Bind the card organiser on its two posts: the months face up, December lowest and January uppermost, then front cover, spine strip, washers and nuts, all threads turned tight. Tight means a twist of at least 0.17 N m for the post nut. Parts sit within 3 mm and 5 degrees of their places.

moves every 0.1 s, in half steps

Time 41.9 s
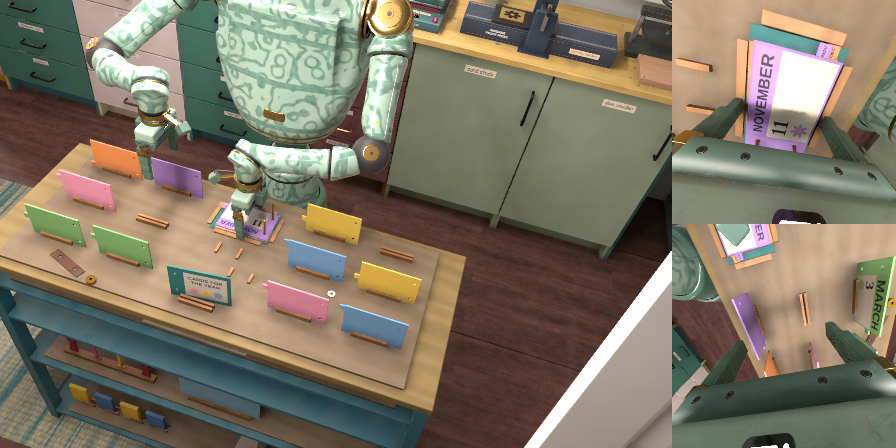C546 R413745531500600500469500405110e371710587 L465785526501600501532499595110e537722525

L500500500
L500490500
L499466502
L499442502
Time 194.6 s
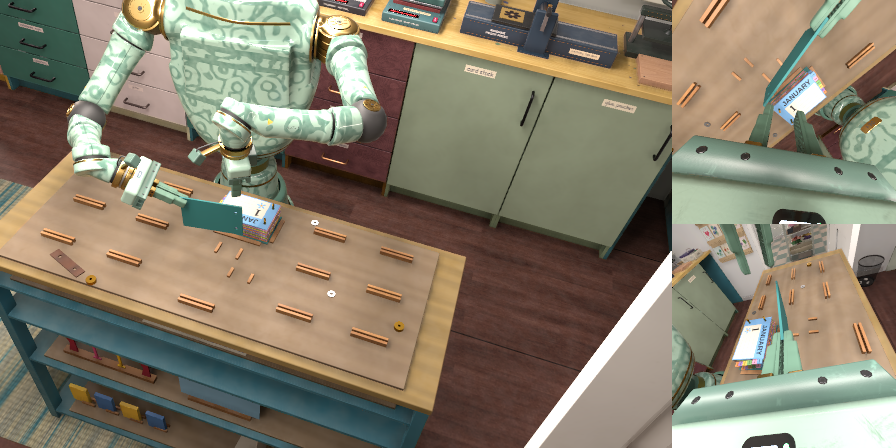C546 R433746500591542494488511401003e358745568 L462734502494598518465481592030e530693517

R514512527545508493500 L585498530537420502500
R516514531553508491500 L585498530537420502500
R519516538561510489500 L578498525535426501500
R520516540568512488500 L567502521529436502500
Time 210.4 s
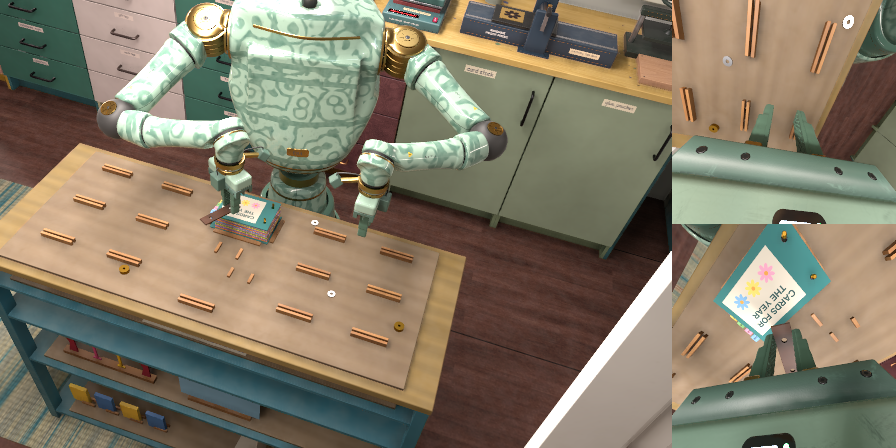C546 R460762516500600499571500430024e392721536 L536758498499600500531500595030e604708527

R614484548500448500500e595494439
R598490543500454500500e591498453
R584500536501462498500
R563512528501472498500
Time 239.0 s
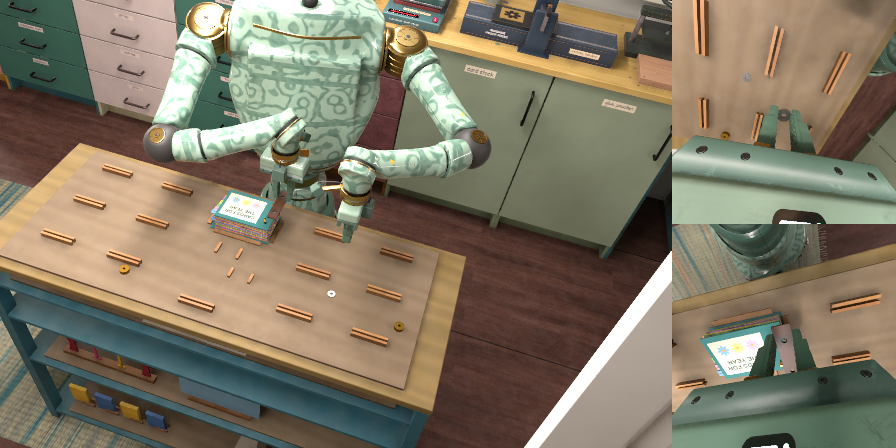C546 R487765529500600500595500470024e418728527 L526758491499600500525500597017e593709521

hold
hold
hold
hold
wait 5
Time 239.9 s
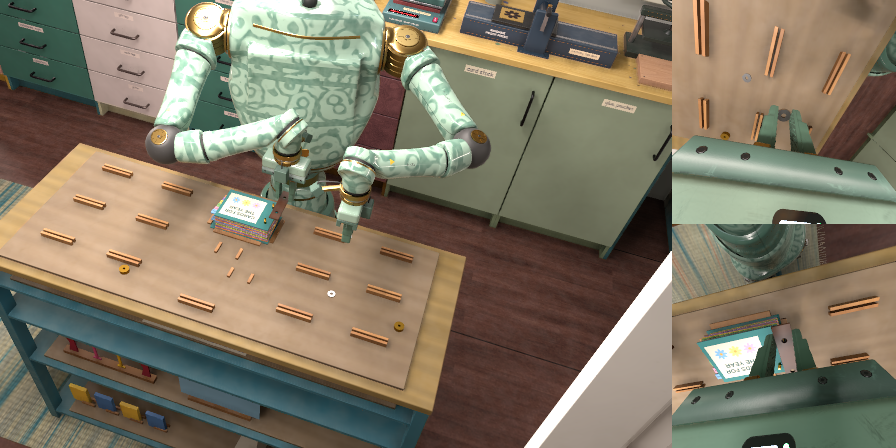C546 R488766530500600500595500470024e418728527 L526758491499600500525500597017e593709521

R493506500
R487508499
R478510498
R472512496
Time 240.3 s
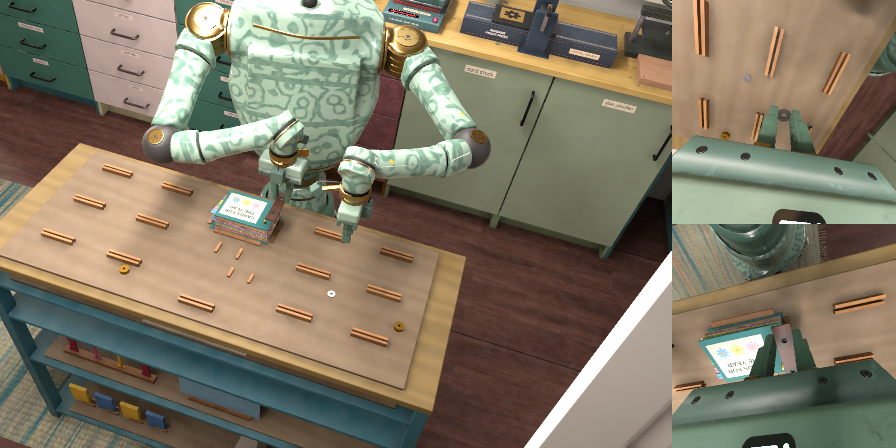C546 R486767529500600500595500470024e415729529 L526758491499600500525500597017e593709521

R475512499
R482512498
R491512499
R497512501
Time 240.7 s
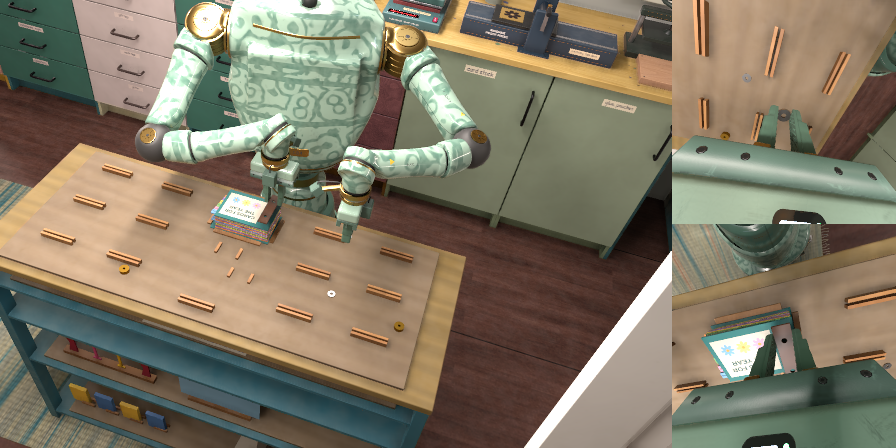C546 R481769529500600500595500470024e411731531 L526758491499600500525500597017e593709521

R500512500
R500512500
R500510500
hold
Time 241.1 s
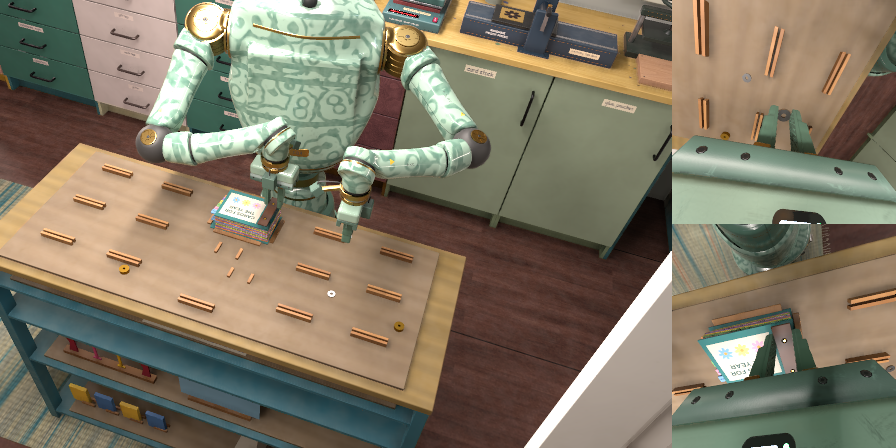C546 R481771529500600500595500470024e411732532 L526758491499600500525500597017e593709521

hold
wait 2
R499504502
R499508502
R502512501
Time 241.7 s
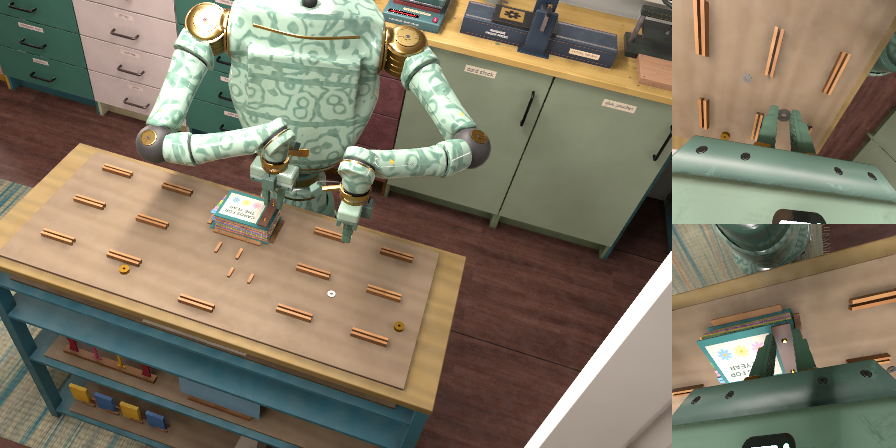C546 R481772529500600500595500470024e411733533 L526758491499600500525500597017e593709521

R502512501
R500508500e502508504
R500506500500500500511
hold
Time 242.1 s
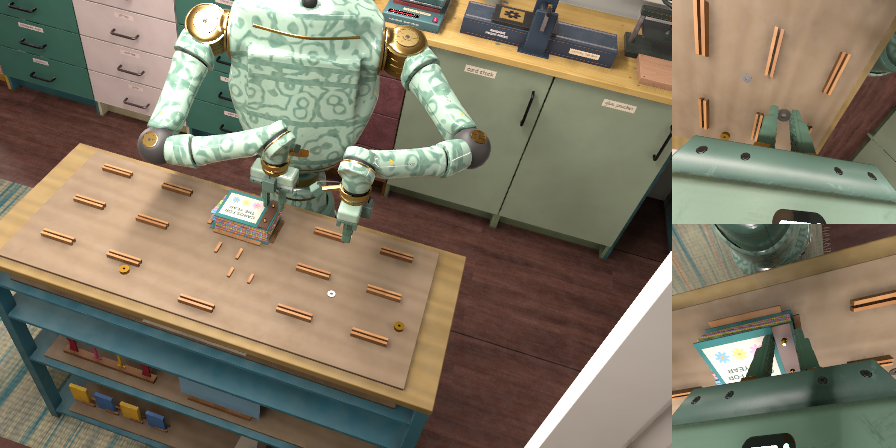C546 R481773529500600500595500470035e411735534 L526758491499600500525500597017e593709521

R499502502
hold
hold
R500498500
R500492500
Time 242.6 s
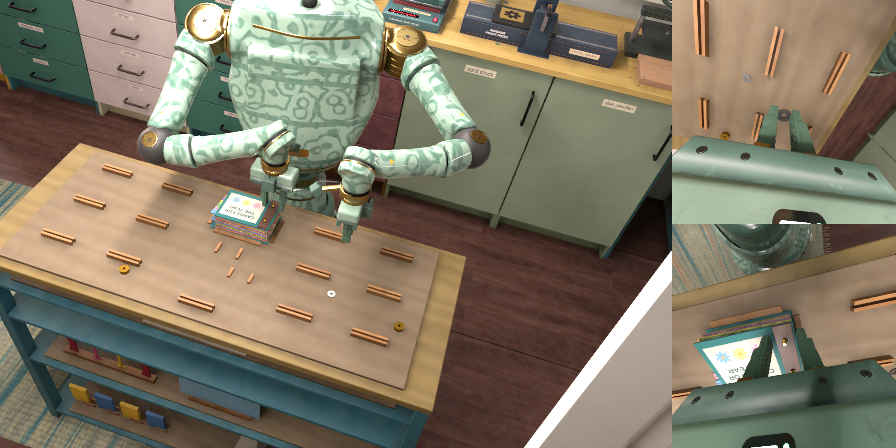C546 R481773529500600500595500470035e411735534 L526758491499600500525500597017e593709521

R498476499
R494460499
R479458489
R462466478500498500504 L497502501
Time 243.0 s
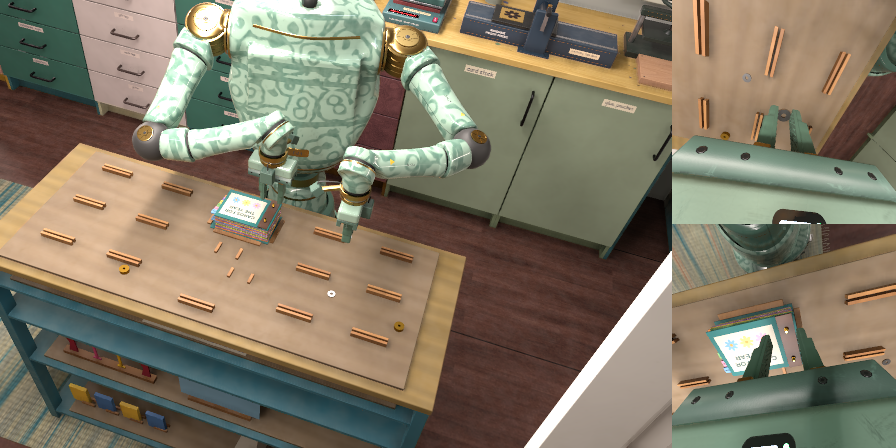C546 R480767528500600500595500470035e409728530 L526758491499600500525500597017e593709521

R440486465500496500500e447486517 L484504507
R420504455500494500500e433504539 L466506517
R400514445500494500500e428508552 L439508530
R387516436500494500500e429504557 L414510540
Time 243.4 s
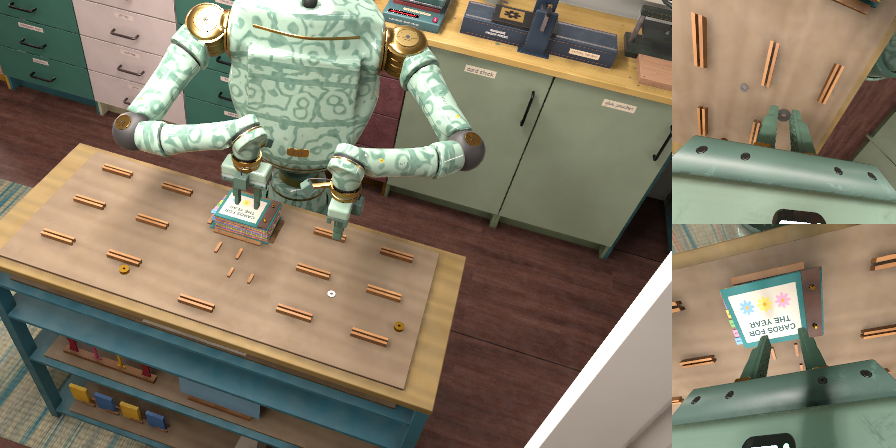C546 R463764518501600500597499474039e395728538 L519758495499600500525501597017e588710518

R375516429499494502500e435502559 L389514549
R368516425499492502500e447502554 L376516555
R366518424500492500500e460500546 L374516558500500500500
R370518426499492502500e473500532 L380516557
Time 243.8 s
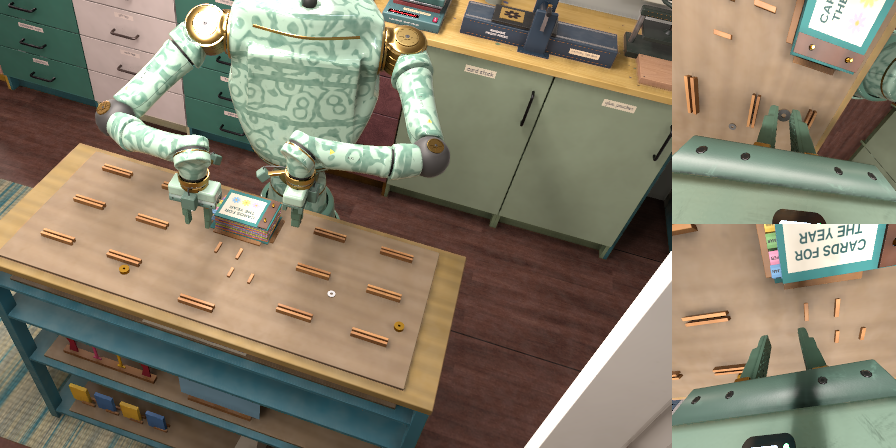C546 R434767501501600500598499479039e383729550 L493761506500600500525500597017e566711512

R373518428499492502500e486500519 L394522549502500501500
R381518433499494502500e496500507 L414526540
R398518441499494502500e502500497 L444524526
R416518450499494502500e509502489 L472520515
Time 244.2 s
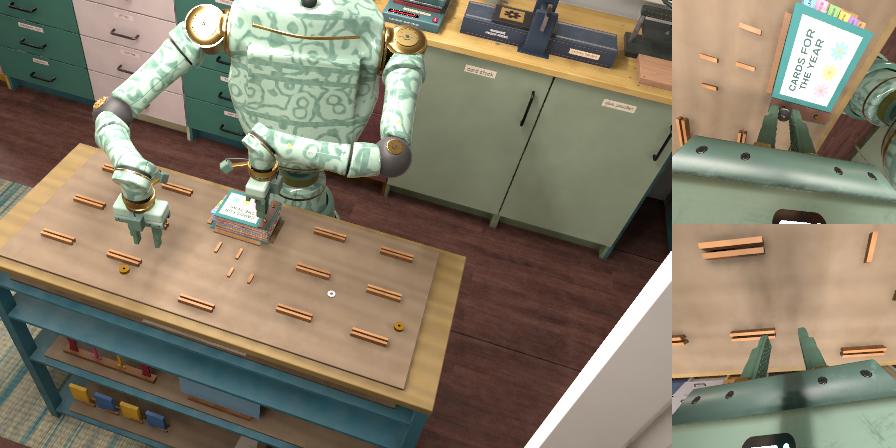C546 R408771486501600500599499485039e382729552 L474766515500600500525500597017e547714513

R436520460 L490512505
R454524471499498502500 L497504501500500500500
R477520483
R493512493
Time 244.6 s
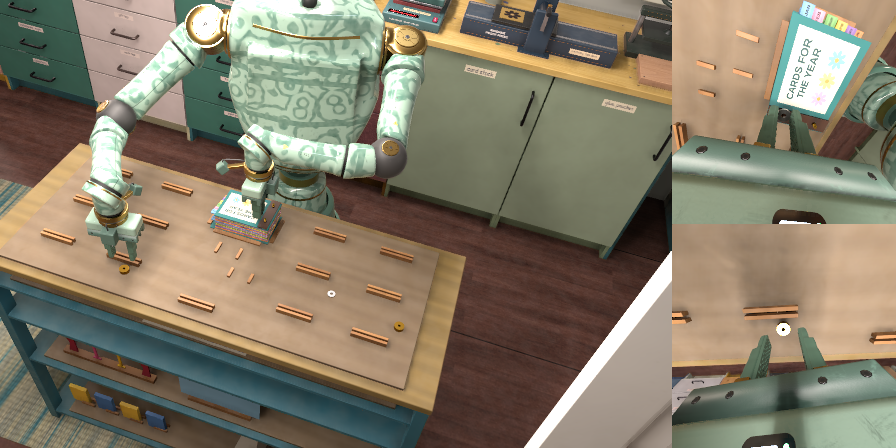C546 R397775480501600500599500487039e384730550 L472767516500600500525500597017e545715514

R501508498
hold
hold
hold
hold
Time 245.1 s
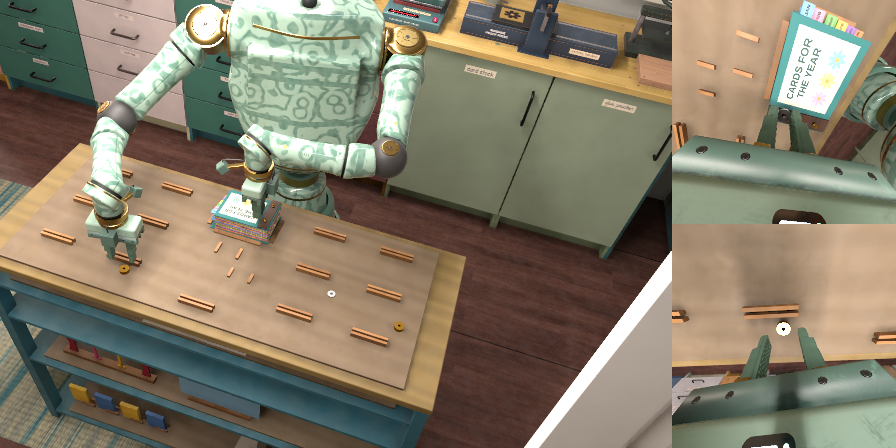C546 R397775479500600500599500487039e384731550 L472767516500600500525500597017e545715514

hold
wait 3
L504504500
L508506498
L513510499
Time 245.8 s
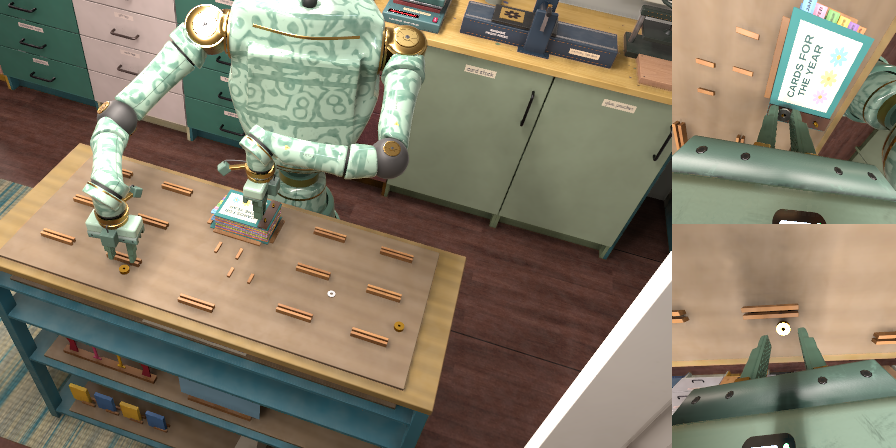C546 R397775479500600500599500487039e384731550 L473768515500600500525500597017e546715514

L515512498
L514512497
L508510498
L504510500
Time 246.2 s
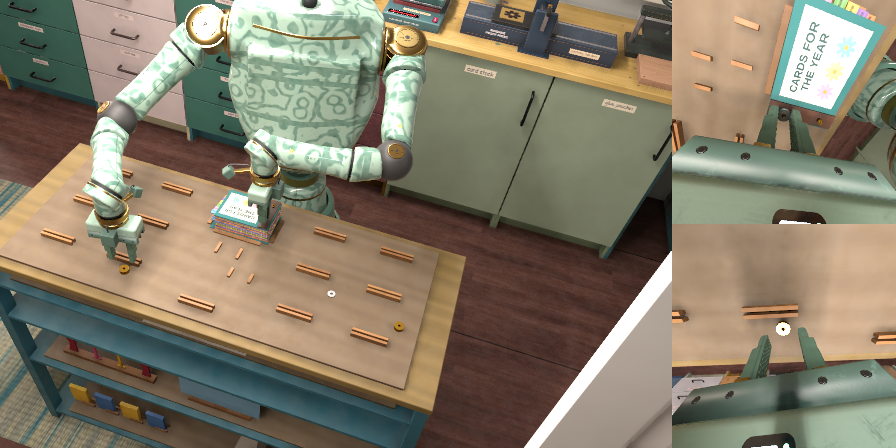C546 R397775479500600500599500487039e384731550 L476770515500600500525500597017e549717514

L502512501
L500512500
L500512500
hold
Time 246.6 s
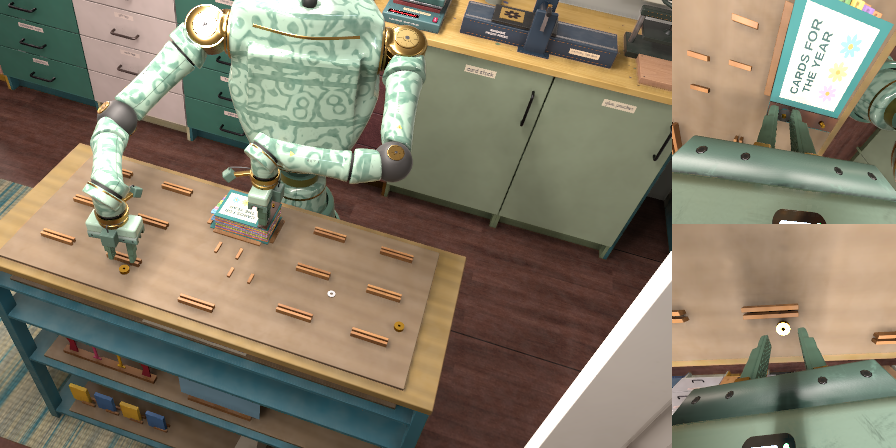C546 R397775479500600500599500487039e384731550 L476772515500600500525500597017e549718514

hold
L502504501
hold
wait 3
L500504500
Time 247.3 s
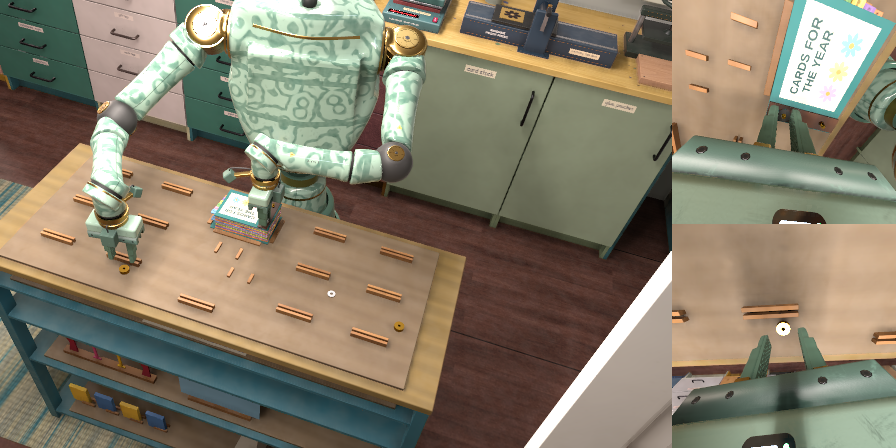C546 R397775479500600500599500487039e384731550 L476772515500600500525500597017e549719514

hold
L499506502
hold
L500502500500500500512
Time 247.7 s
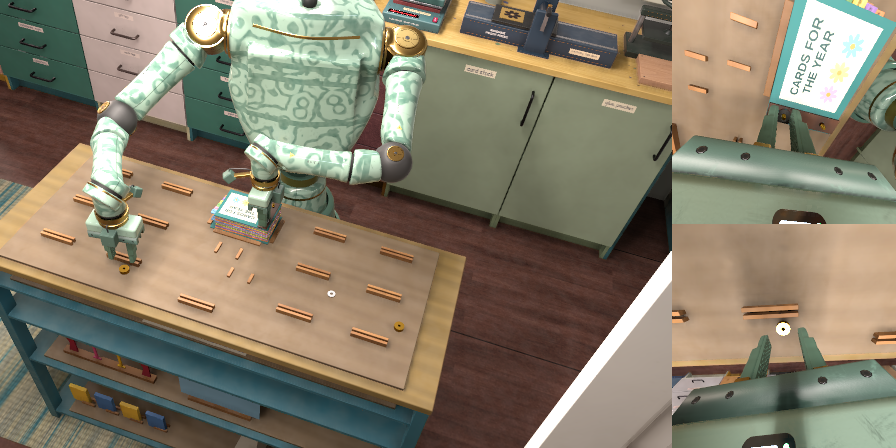C546 R397775479500600500599500487039e384731550 L476773515500600500525500597017e549719515

hold
hold
hold
hold
L502498501
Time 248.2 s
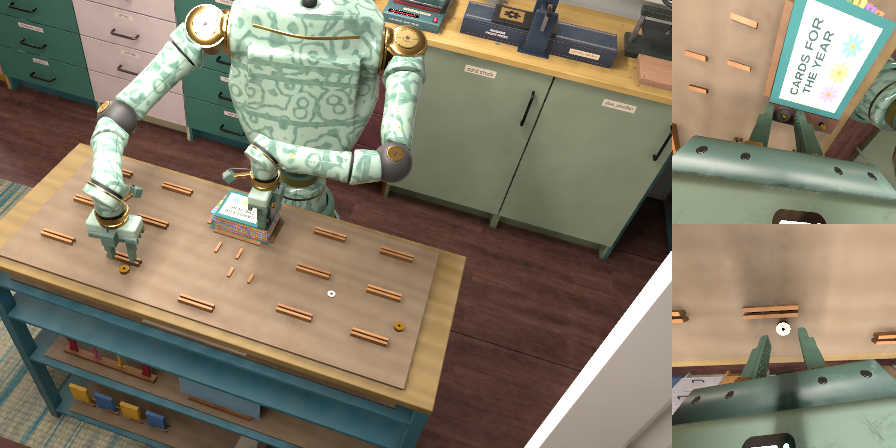C546 R397775479500600500599500487039e384731550 L476773515500600501525499597029e549719515

L502492501
L503476499
L506460494
L523462479e521474489
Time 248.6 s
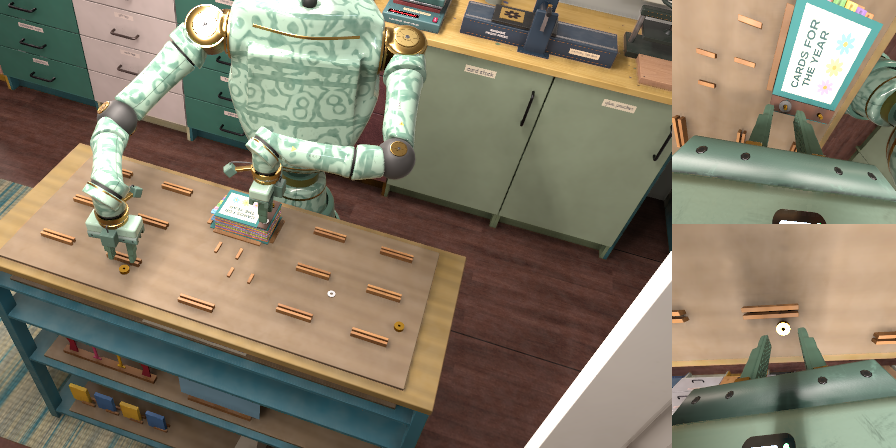C546 R397775479500600500599500487039e384731550 L477766513500600500525500597029e550715513

L540476462500502500506
L563498440500504500500
R500500500 L580518425
L593532414500504500500
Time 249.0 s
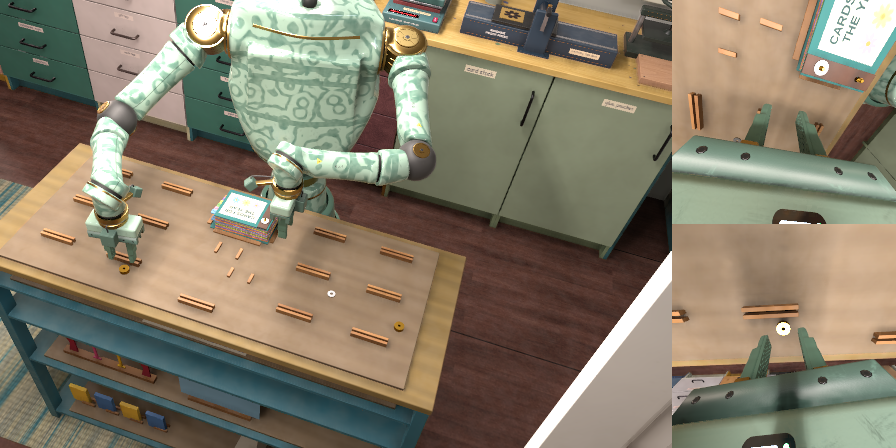C546 R397775479500600500599500487039e384731550 L492767499500600501527500596035e562715513

L599534406
L599534406498504499500
L596532411498504499500
L582528421e531516515
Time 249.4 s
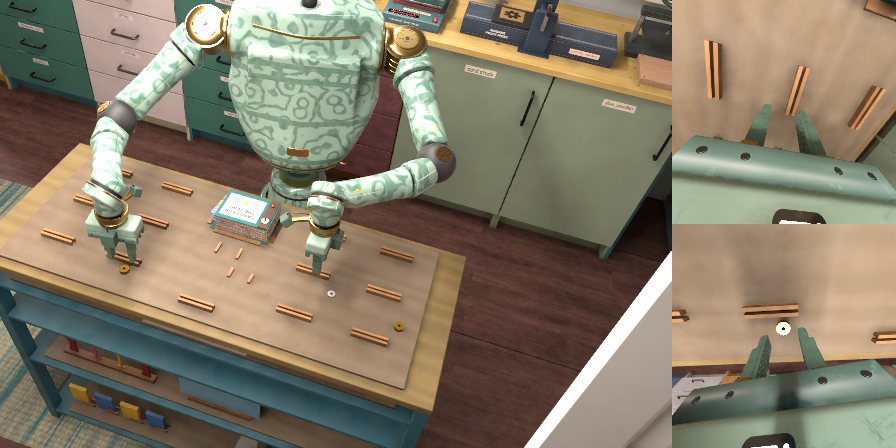C546 R397775479500600500599500487039e384731550 L513773479500600501529499596035e575718516

L564522439497502501500e520512510
L540514462
L522508480
L507504493
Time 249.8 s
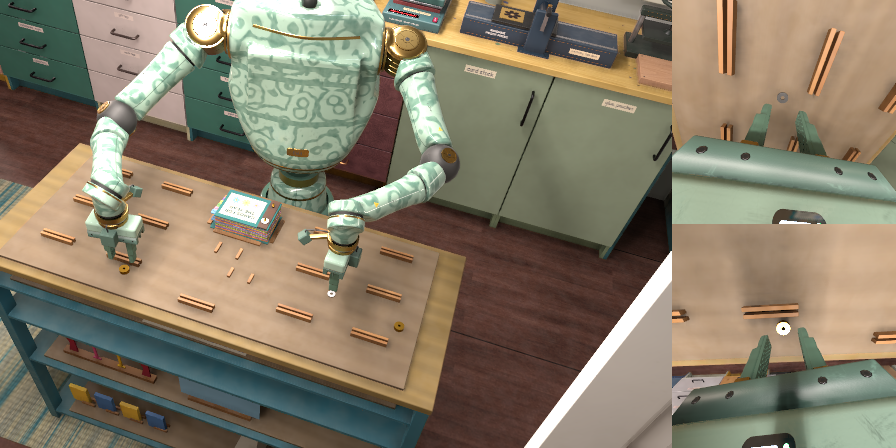C546 R397775479500600500599500487039e384731550 L521776471500600500530500595035e577720518

L501502498500500500500
hold
hold
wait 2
L497512501
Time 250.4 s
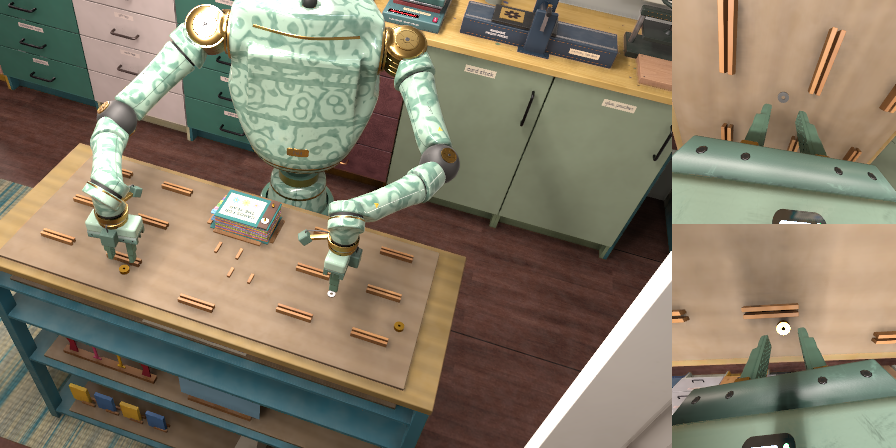C546 R397775479500600500599500487039e384731550 L521776471500600500530500595035e577720518

L493522500
L490534501
L490542501
L493540500
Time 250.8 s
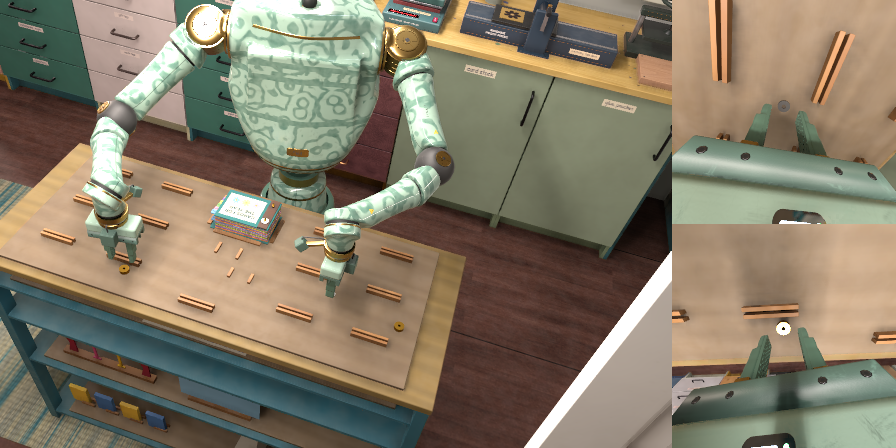C546 R397775479500600500599500487039e384731550 L519783471500600500530500595035e574724519

L496530500498502499500
L499520502
L499512502
hold
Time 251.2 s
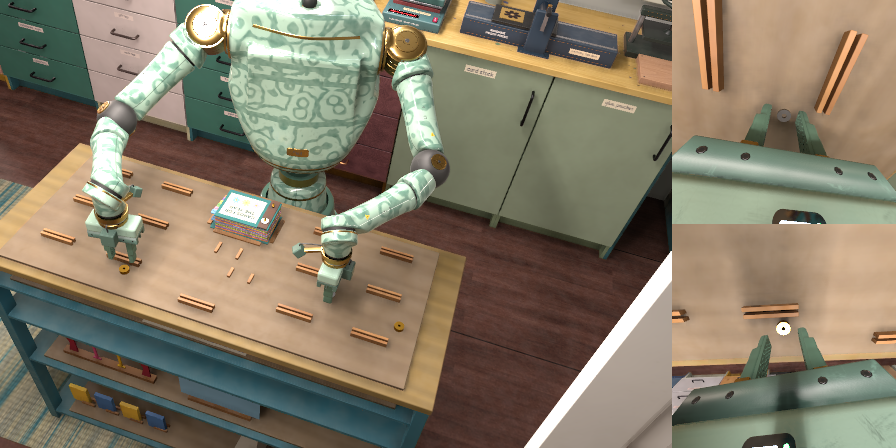C546 R397775479500600500599500487039e384731550 L518787471500600500531500595035e573726519

hold
hold
L502504501
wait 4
L500504500500500500465
hold
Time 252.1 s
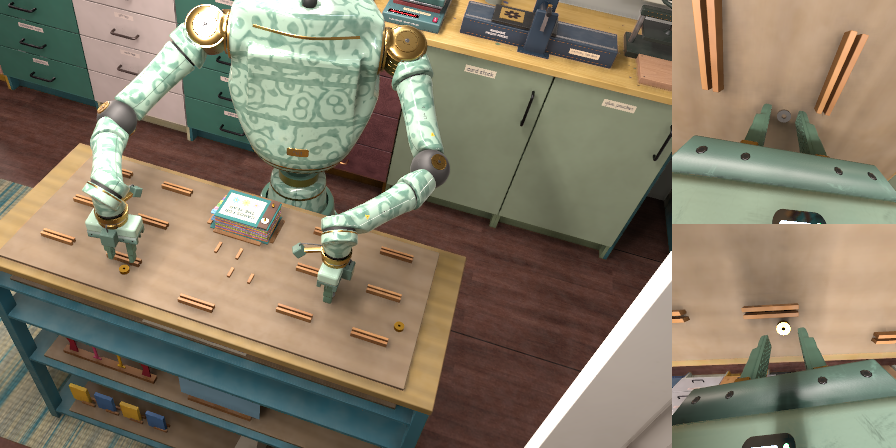C546 R397775479500600500599500487039e384731550 L518787471500600500531500595035e573726519

hold
hold
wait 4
L500498500
L502486501
